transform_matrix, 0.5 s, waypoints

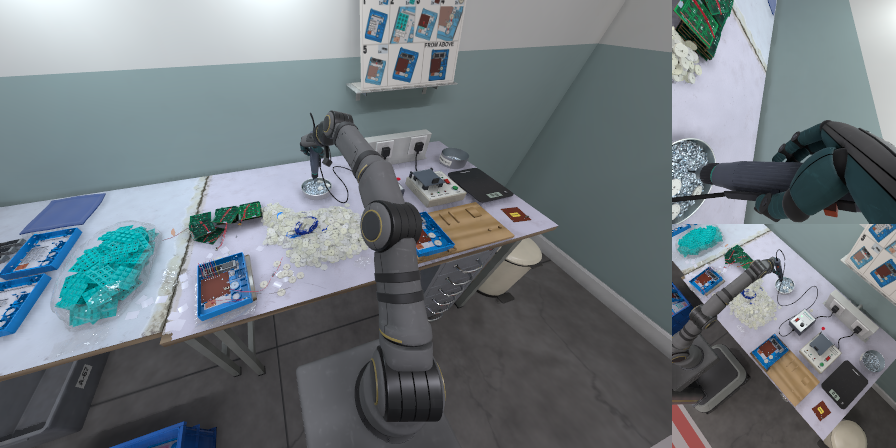R 722 -4 200, 51 -28 -82, 63 77 13, 32, tips 13 14 105, 20 59 105, 5 59 105. Base. Head -17 45. Camera 18 135 573, 67 -21 -71, -29 -96 0
matrix: -0.591 0.626 0.509 0.722 0.577 0.769 -0.275 -0.004 -0.564 0.131 -0.816 0.200; gripper: 0.032; thumb: 0.013 0.014 0.105; index: 0.020 0.059 0.105; middle: 0.005 0.059 0.105
base: 0.000 0.000 0.000
head: -0.298 0.787

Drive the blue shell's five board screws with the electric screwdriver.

matrix: -0.592 0.626 0.508 0.738 0.577 0.769 -0.276 0.000 -0.563 0.130 -0.816 0.174; gripper: 0.018; thumb: 0.012 0.027 0.103; index: 0.019 0.053 0.104; middle: 0.005 0.054 0.104
head: -0.302 0.785
